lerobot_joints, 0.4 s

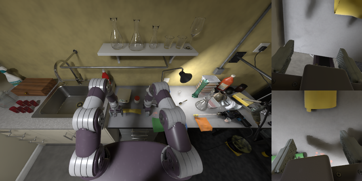R joints -10 66 8 86 0 20 -80, 488 -114 850, 0 0 -100, 100 0 0, 94. L joints -1 49 24 92 1 21 1, 428 178 888, -10 0 -100, 1 -100 0, 92. Torso joints 820. Base. Head 0 48. Camera 23 0 1694, 67 0 -74, 0 -100 0
{"right_j1.pos": -9.9, "right_j2.pos": 66.3, "right_j3.pos": 7.8, "right_j4.pos": 85.8, "right_j5.pos": 0.1, "right_j6.pos": 20.2, "right_j7.pos": -80.4, "right_grip.pos": 99, "left_j1.pos": -1.4, "left_j2.pos": 48.7, "left_j3.pos": 23.9, "left_j4.pos": 91.7, "left_j5.pos": 1.1, "left_j6.pos": 21.3, "left_j7.pos": 0.8, "left_grip.pos": 98, "t1.pos": 820.2, "forward.pos": 0.0, "left.pos": 0.0, "turn_left.pos": 0.0, "pan.pos": -0.1, "tilt.pos": 48.0}

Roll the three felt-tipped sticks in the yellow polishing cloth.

{"right_j1.pos": -9.9, "right_j2.pos": 66.4, "right_j3.pos": 7.8, "right_j4.pos": 85.7, "right_j5.pos": 0.0, "right_j6.pos": 20.2, "right_j7.pos": -80.3, "right_grip.pos": 99, "left_j1.pos": -4.2, "left_j2.pos": 50.8, "left_j3.pos": 22.5, "left_j4.pos": 88.4, "left_j5.pos": 1.6, "left_j6.pos": 22.8, "left_j7.pos": 3.5, "left_grip.pos": 98, "t1.pos": 820.2, "forward.pos": 0.2, "left.pos": -0.1, "turn_left.pos": 0.0, "pan.pos": -0.2, "tilt.pos": 48.0}
